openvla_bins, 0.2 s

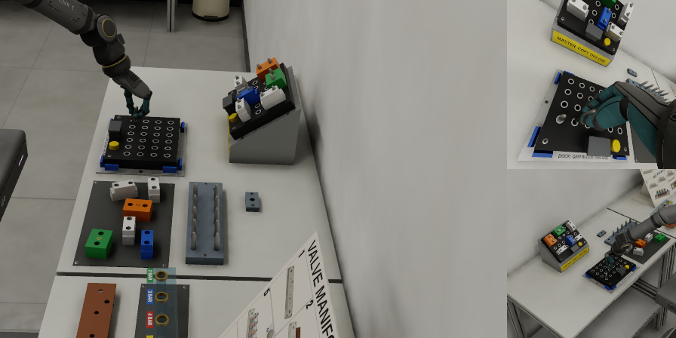R -277 -135 1633, -21 68 70, 89 43 -15, 3, tips 12 31 105, 18 46 106, 3 45 105. Base. Camera 880, 8 -83 -55

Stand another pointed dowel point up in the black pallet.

127 130 129 128 128 128 0 128 128 128 128 128 128 128 128 128 128 128 128
